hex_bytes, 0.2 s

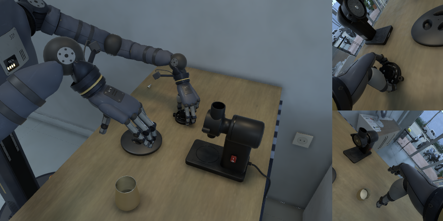R -86 431 465, 0 100 0, 99 0 -16, 96, tips 15 -12 123, 21 106 124, 4 106 125, -13 107 122, -28 104 102. L 85 702 863, 1 100 -1, -42 1 91, 70, tips 15 -4 125, 24 -89 126, 6 -89 125, -10 -40 63, -21 -39 57. Base. Camera 717, 1 61 79, 100 -1 0

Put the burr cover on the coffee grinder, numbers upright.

8008008008008008000008008008008008008008008008008008008008008008008008008008008008006D98037F87F480481C7FF8098177FE8018047E27FD7F37F1800800800
